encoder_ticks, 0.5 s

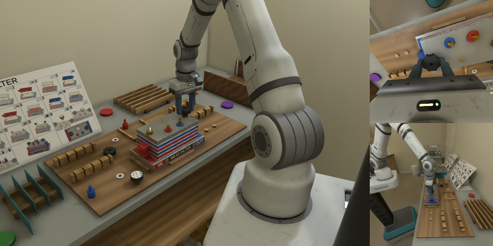R joints 47 39 103 0 38 167, 426 -394 152, 0 0 -100, 56 83 0, 44. Torso joints 589. Base. Camera 55 580 703, 31 -81 -50, -93 -36 1
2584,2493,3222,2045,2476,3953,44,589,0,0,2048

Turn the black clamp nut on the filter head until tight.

2584,2494,3223,2045,2475,3764,55,589,0,0,2048
